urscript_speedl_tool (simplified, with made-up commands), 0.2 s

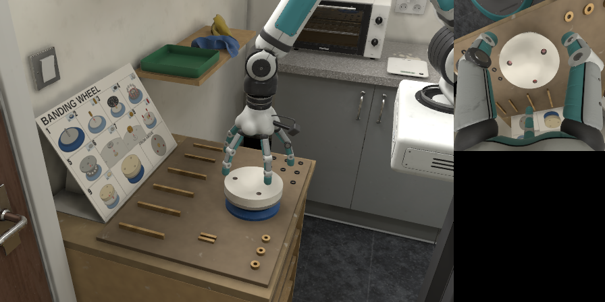R 80 564 917, -1 100 0, -100 -1 3, 158, tips 0 -87 147, 83 -27 146, 51 71 147, -51 70 147, -83 -27 146. Base. Camera 1562, 1 51 86, 100 -2 0

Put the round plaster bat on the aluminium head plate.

speedl(in_tool([0.002, 0.000, -0.129, 0.00, 0.00, 0.00]), a=5)
rq_move(0)
set_thumb([0.000, 0.000, 0.000])
set_index([0.000, 0.000, 0.000])
set_middle([0.000, 0.000, 0.000])
set_ring([0.000, 0.000, 0.000])
set_little([0.000, 0.000, 0.000])
set_base([0.000, 0.000, 0.00])
